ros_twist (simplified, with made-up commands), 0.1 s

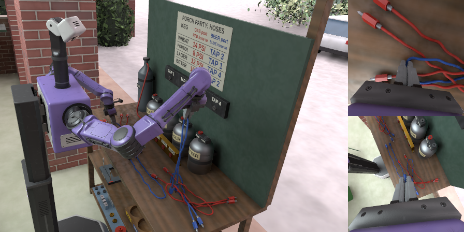R 450 -428 453, 10 41 -91, 97 -25 0, 6. L 418 375 18, 21 0 -98, -1 -100 0, 6. Base. Camera -166 -1292 984, 48 75 -45, 86 -50 8

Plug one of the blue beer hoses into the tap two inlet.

right_twist: {linear: {x: 0.000, y: 0.000, z: 0.000}, angular: {x: 0.00, y: 0.00, z: 0.00}}
right_gripper: {position: 0.000}
left_twist: {linear: {x: 0.000, y: 0.000, z: 0.000}, angular: {x: 0.00, y: 0.00, z: 0.00}}
left_gripper: {position: 0.000}
cmd_vel: {linear: {x: 0.000, y: 0.000}, angular: {z: 0.00}}
